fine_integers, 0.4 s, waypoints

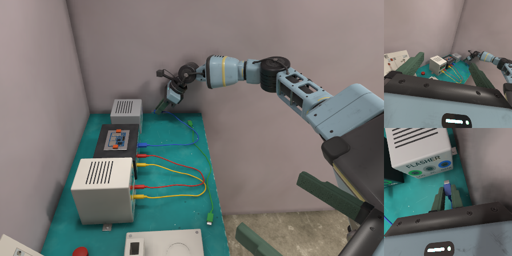R 477 -767 834, 56 -10 -82, -17 -99 1, 16. L 418 10 1207, 48 -87 -7, -88 -48 -1, 110. Base. Camera 573 180 1469, -20 -77 -61, -98 21 5
47673,-76734,83435,29315,-2463,9199,1573,41790,987,120723,16317,-9707,15260,11000,0,0,0

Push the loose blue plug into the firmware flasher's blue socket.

49637,-77390,83547,29296,-2423,9224,0,41775,979,120727,16315,-9708,15261,11000,11,-5,6
